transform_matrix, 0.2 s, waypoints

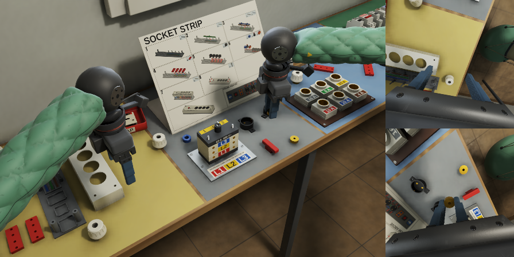R 767 -207 88, 0 0 -100, -97 25 0, 22. L 714 246 157, 0 0 -100, -99 -11 0, 80. Camera 148 323 747, 68 -31 -67, -46 -89 -5
right matrix: -0.249 -0.969 -0.001 0.767 -0.969 0.249 0.002 -0.207 -0.002 0.002 -1.000 0.088; gripper: 0.022
left matrix: 0.111 -0.994 -0.001 0.714 -0.994 -0.111 0.000 0.246 0.000 0.001 -1.000 0.157; gripper: 0.080

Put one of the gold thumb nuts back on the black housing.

right matrix: 0.115 -0.993 -0.003 0.765 -0.993 -0.115 0.001 -0.178 -0.001 0.003 -1.000 0.114; gripper: 0.000
left matrix: 0.110 -0.994 -0.001 0.714 -0.994 -0.110 -0.002 0.247 0.001 0.001 -1.000 0.157
